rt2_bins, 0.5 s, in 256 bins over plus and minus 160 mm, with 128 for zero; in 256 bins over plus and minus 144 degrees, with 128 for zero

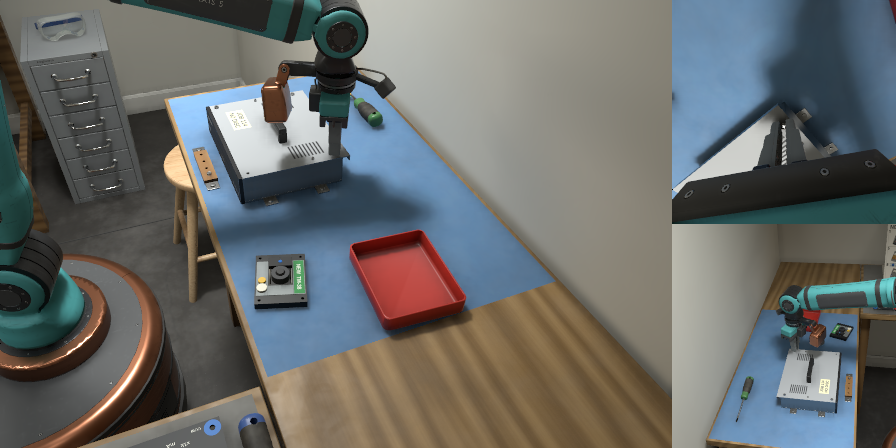R 641 -257 76, 0 0 -100, -59 -81 0, 7. Camera 195 -957 633, 40 62 -67, 85 -52 3

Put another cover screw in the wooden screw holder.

0 120 131 141 128 128 92 255
